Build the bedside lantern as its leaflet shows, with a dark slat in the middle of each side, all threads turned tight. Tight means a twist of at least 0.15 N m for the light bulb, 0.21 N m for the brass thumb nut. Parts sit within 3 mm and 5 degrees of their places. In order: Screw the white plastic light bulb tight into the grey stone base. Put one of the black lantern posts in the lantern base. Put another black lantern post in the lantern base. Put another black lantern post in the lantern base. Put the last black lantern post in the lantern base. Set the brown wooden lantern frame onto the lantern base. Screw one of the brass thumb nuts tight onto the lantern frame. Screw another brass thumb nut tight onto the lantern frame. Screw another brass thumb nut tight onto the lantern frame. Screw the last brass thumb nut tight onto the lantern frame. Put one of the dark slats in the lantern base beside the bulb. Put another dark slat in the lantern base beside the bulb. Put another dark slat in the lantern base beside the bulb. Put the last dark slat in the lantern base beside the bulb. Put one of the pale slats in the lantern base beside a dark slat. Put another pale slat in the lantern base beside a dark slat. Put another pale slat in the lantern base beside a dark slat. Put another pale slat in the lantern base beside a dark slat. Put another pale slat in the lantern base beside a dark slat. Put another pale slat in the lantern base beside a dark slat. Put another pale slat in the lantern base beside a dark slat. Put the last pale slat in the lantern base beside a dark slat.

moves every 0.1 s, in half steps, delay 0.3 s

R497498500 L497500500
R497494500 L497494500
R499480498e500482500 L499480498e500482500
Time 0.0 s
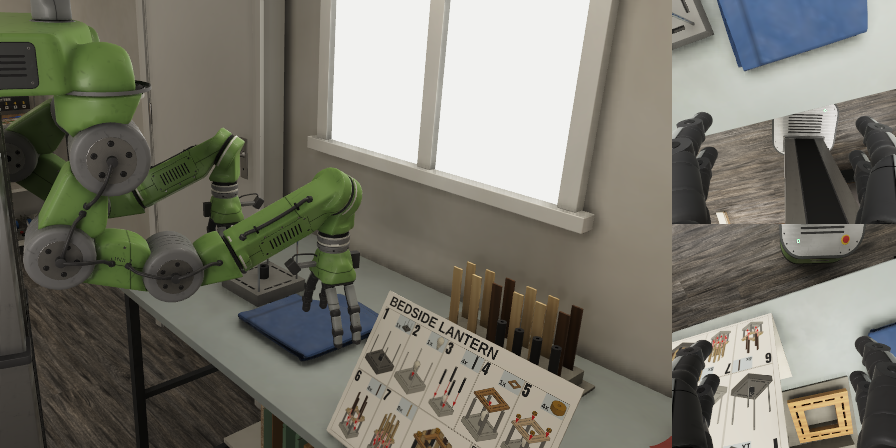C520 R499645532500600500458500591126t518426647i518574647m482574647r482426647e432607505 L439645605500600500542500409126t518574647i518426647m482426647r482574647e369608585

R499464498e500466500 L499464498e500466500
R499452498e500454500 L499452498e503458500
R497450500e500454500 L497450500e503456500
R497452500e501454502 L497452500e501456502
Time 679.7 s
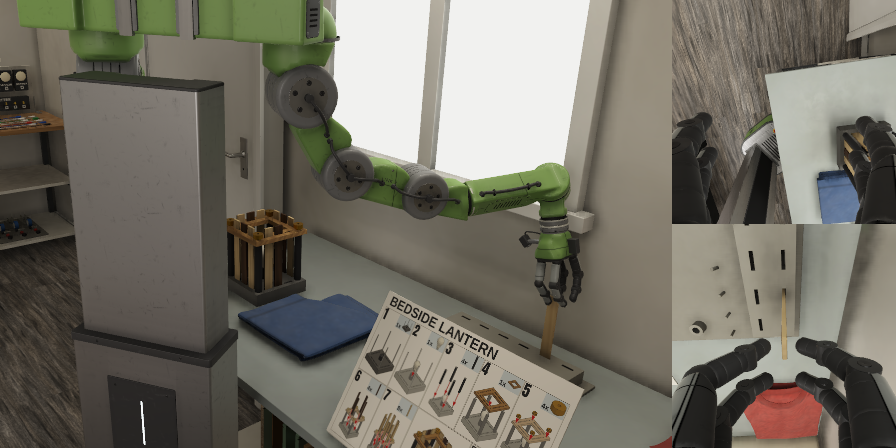C520 R626652582518597482577498564022t518481647i518519647m482519646r482481647e541591570 L363617690500600500585500553126t518574647i518426647m482426647r482574647e378582620

Rt500503500i500498500m500497500r500502500
Rt500506498i500492497m500493497r500508497
Rt500497502i500505503m500504503r500495503
Rt500502500i500497500m500497500r500503500
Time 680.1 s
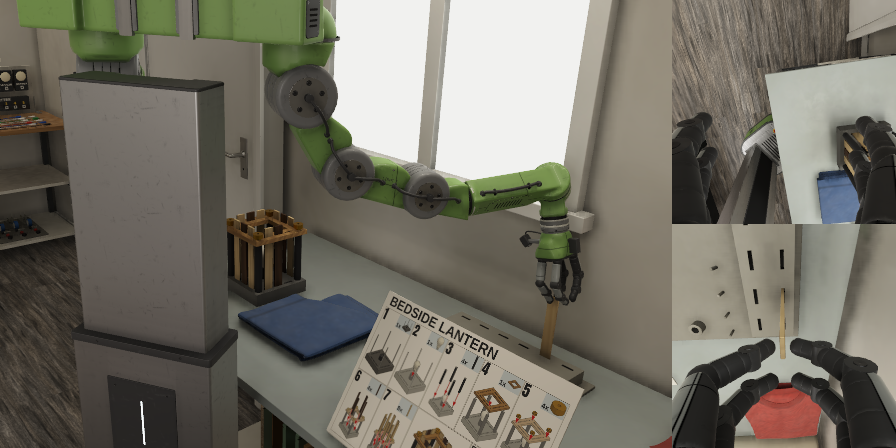C520 R626653582518597482577498564007t518487645i518510644m482511644r482490644e541591570 L363617690500600500585500553126t518574647i518426647m482426647r482574647e378582620

Rt500509496i500486494m500486494r500514494
Rt500502501i500498501m500499501r500502501
Rt500496502i500505503m500501503r500500503
Ri500505502m500501503r500499503
Rm500497501r500503501
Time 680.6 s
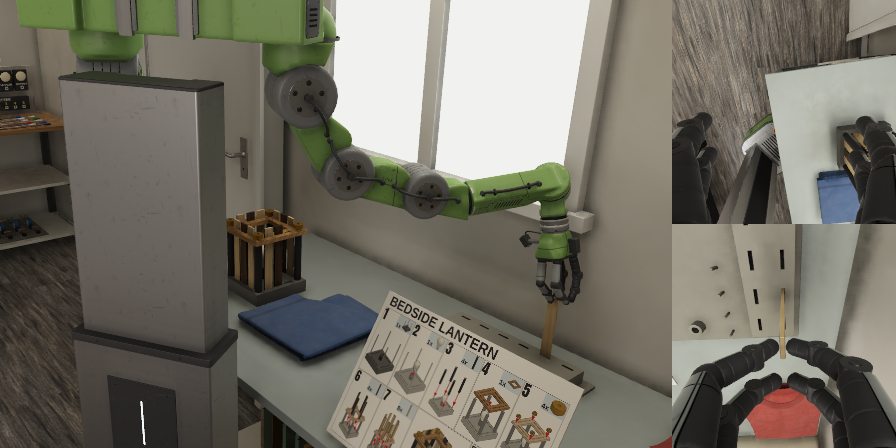C520 R626652582518597482577498564002t518490645i518508644m482508644r482493644e541591570 L363617690500600500585500553126t518574647i518426647m482426647r482574647e378582620

Rm500495500r500504500
Rt500510496i500486494m500487494r500513493
Rt500503499i500498500m500497499r500503499
Rt500504501i500497501
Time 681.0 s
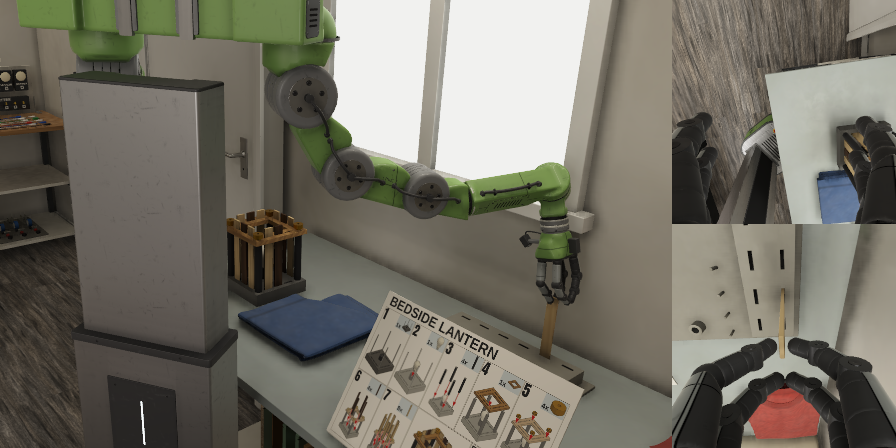C520 R626653582518597482577498564010t518486647i518512647m482508647r482493647e541591570 L363617690500600500585500553126t518574647i518426647m482426647r482574647e378582620

Rt500506498i500493497m500488495r500512495
Rt500516492i500477487m500474485r500526485
Rt500523485i500466476m500463474r500537473
hold
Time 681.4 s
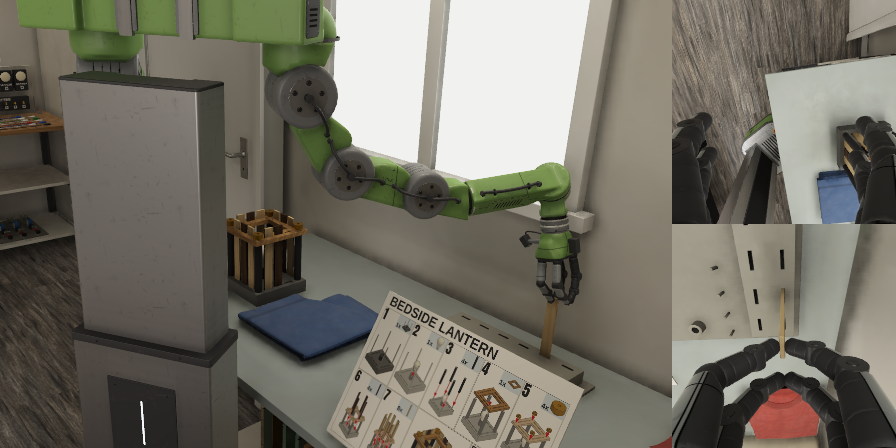C520 R626652582518597482577498564003t518490647i518509646m482507647r482494647e541591570 L363617690500600500585500553126t518574647i518426647m482426647r482574647e378582620

Rt500522487i500467478m500463474r500537474
R499496498
R499490498
R496468498
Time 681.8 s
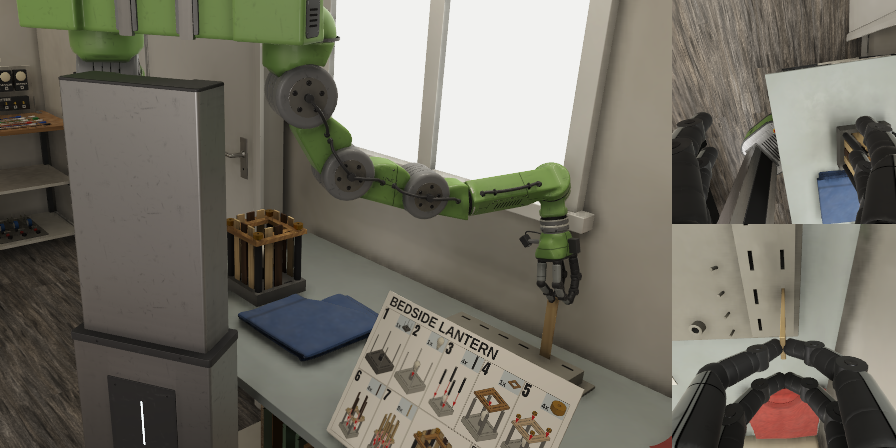C520 R626653582518597482577498564000t518492645i518507645m482505646r482496646e541591570 L363617690500600500585500553126t518574647i518426647m482426647r482574647e378582620

R496444498
R499412498
R499386498
R496372498
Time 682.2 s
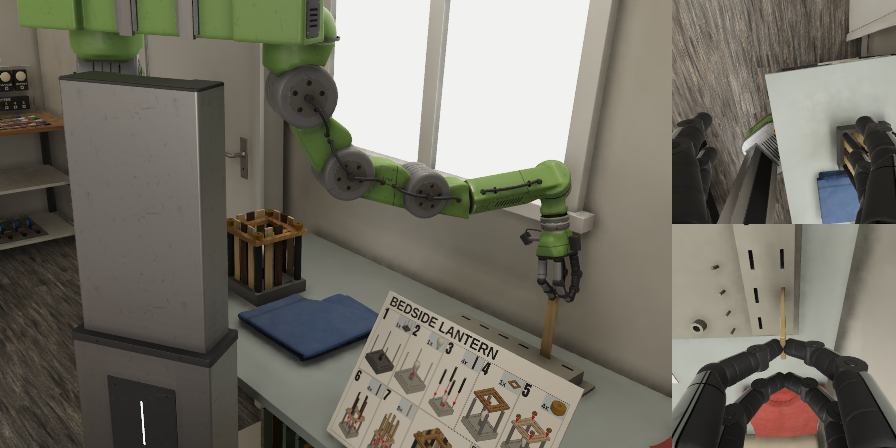C520 R626650582518597482577498564000t518492645i518507645m482505646r482496646e541590570 L363617690500600500585500553126t518574647i518426647m482426647r482574647e378582620

R496368498
R496366501
R488372508498498501500
R458404534498488501500
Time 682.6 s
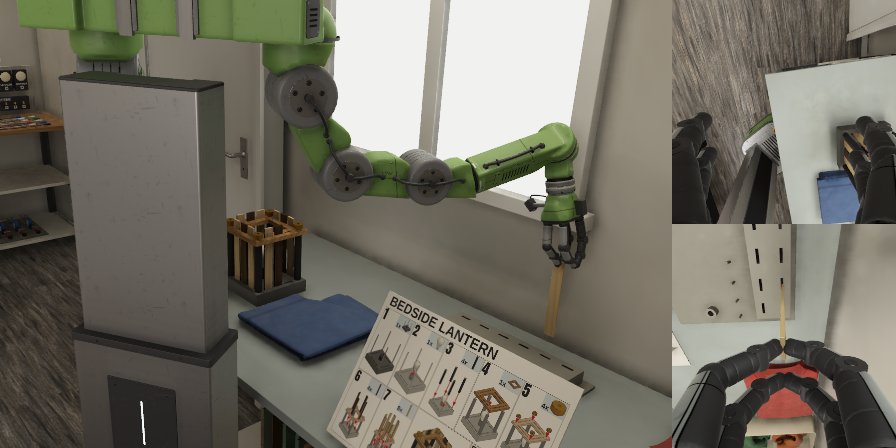C520 R626624582518597482576498564000t518492645i518507645m482505646r482496646e543579571 L363617690500600500585500553126t518574647i518426647m482426647r482574647e378582620

R426442564500480500500
R405474579498476501500
R397490586498472501500
R398498587500472503500
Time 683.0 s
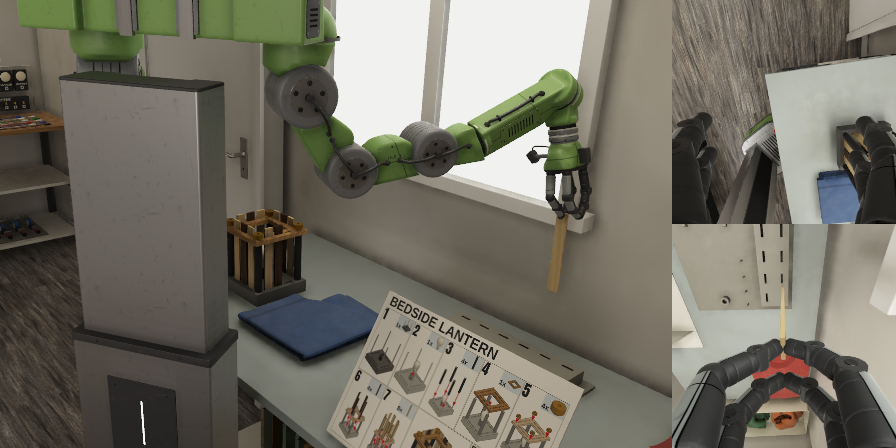C520 R620601587519597483572498569000t518492645i518507645m482505646r482496646e539570574 L363617690500600500585500553126t518574647i518426647m482426647r482574647e378582620

R400500586500472503500
R401500587500470503500
R402502589500470503500
R404500590500468503500
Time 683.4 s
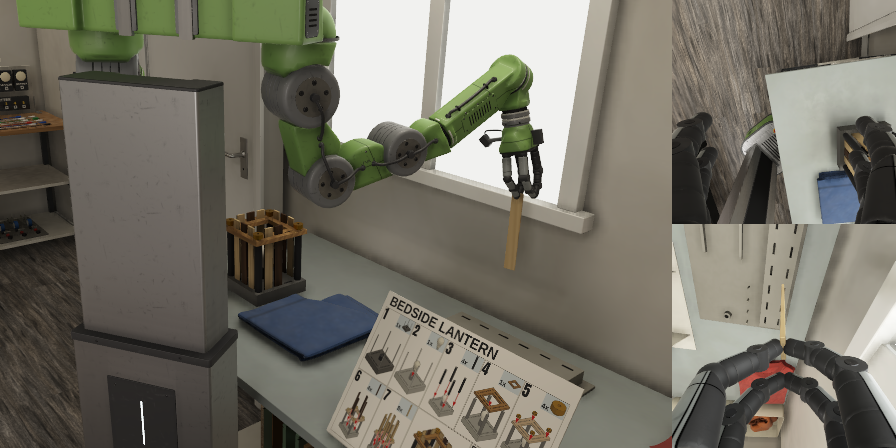C520 R602599604523596486559498581000t518492645i518507645m482505646r482496646e527572578 L362617691500600500585500553126t518574647i518426647m482426647r482574647e378582620

R405500592500466503500e454496526
R405500592500466503500e458496528
R404500590500466500500e462498530
R401500585500466500500e461500528
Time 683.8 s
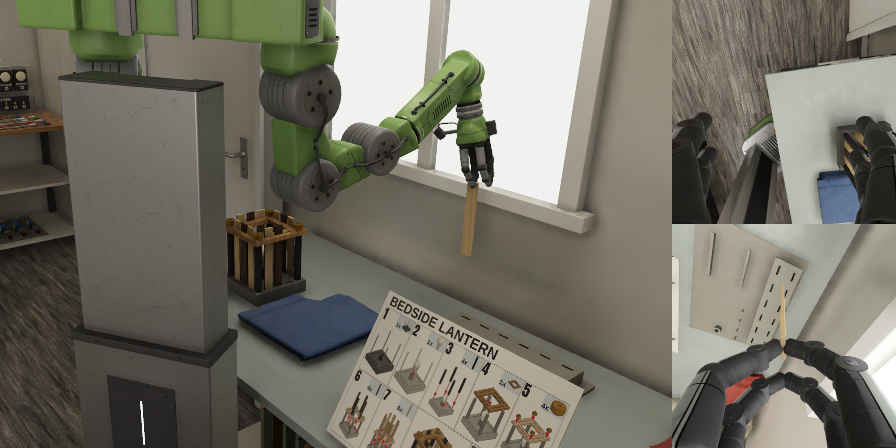C520 R581599623525597491539498592000t518492645i518507645m482505646r482496646e515573582 L363617690500600500585500553126t518574647i518426647m482426647r482574647e378582620

R399500579501466502500e462500527
R394500573501466502500e463500524
R390500568501466502500e461500523
R386500561500466503500e462500520
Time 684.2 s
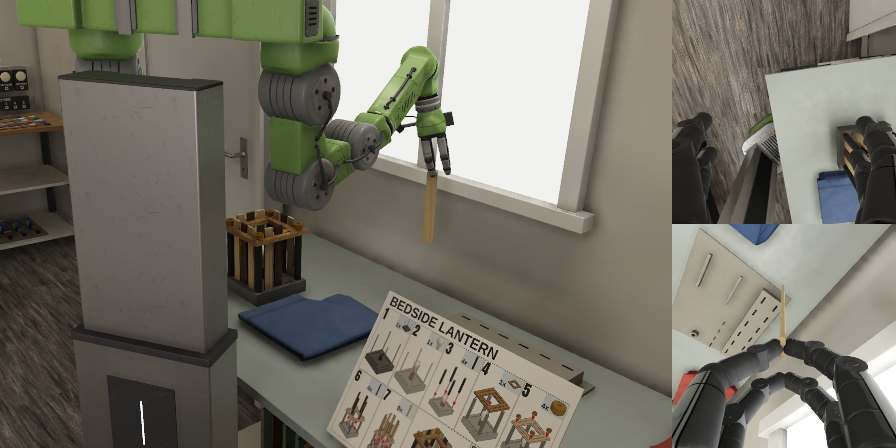C520 R558599646526596497512499599000t518492645i518507645m482505646r482496646e504573589 L362617691500600500585500553126t518574647i518426647m482426647r482574647e378582620

R382498553500466503500e460500518
R381498549501464502500e459500517
R380498545501464502500e459500517
R378500539501466502500e459500517
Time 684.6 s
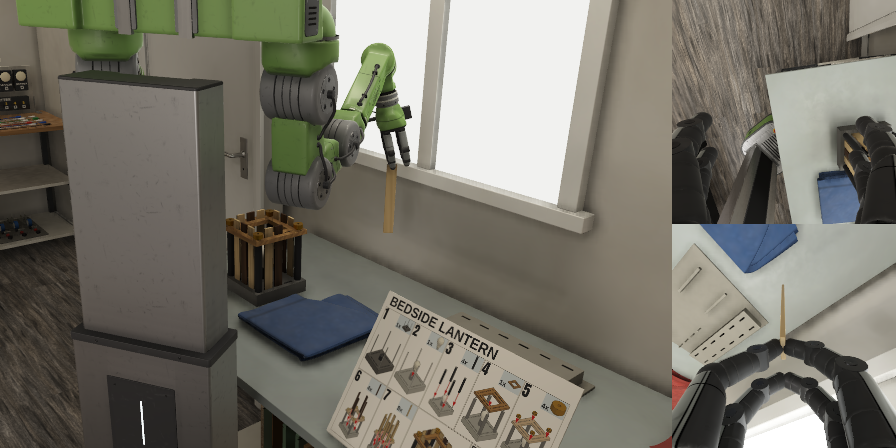C520 R537599660526597503489500599000t518492645i518507645m482505646r482496646e497573592 L362617691500600500585500553126t518574647i518426647m482426647r482574647e378582620

R377500534501468502500e457498518
R377498532500468503500e456498519
R377498529500466503500e457496521
R383500526500468500500t500521488i500466477e455494518
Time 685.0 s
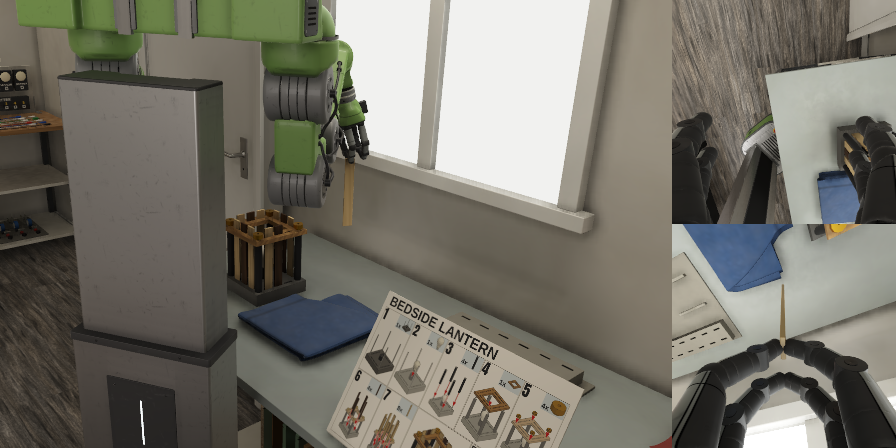C520 R510599671524597510463500593000t518492645i518507645m482505646r482496646e487573595 L362617691500600500585500553126t518574647i518426647m482426647r482574647e378582620

R396502520500472500500e459496517
R431516512501482502500e475508511
R467528505501490502500
R492520499
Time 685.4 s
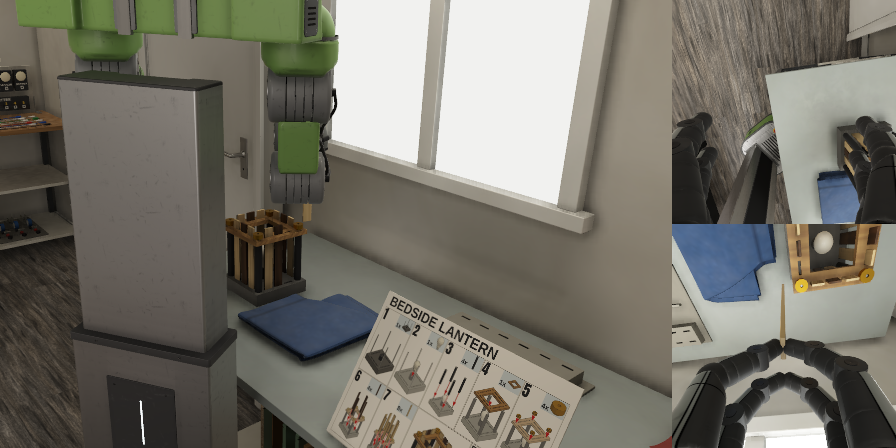C520 R483599678521597514442501581000t518492645i518507645m482505646r482496646e477571599 L362617691501600500585500553126t518574647i518426647m482426647r482574647e378582620

R503506497
hold
R503498497501500502500
R500498497
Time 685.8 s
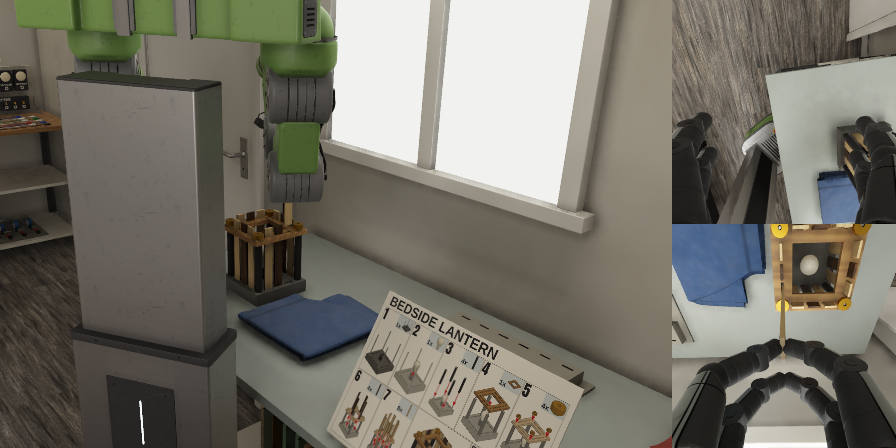C520 R472604680519597516435500576000t518492645i518507645m482505646r482496646e473574600 L362617691501600500585500553126t518574647i518426647m482426647r482574647e378582620

hold
hold
hold
R506498495
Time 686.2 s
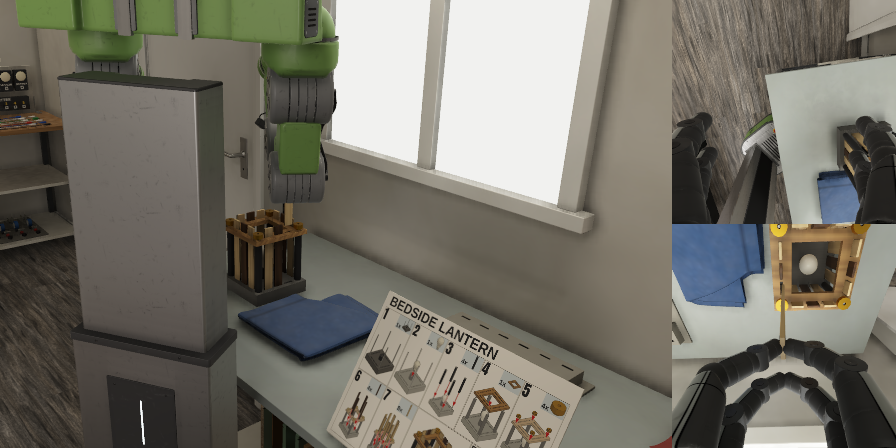C520 R473604680519597517435500576000t518492645i518507645m482505646r482496646e473574600 L362617691501600500585500553126t518574647i518426647m482426647r482574647e378582620

R508498493
hold
hold
hold
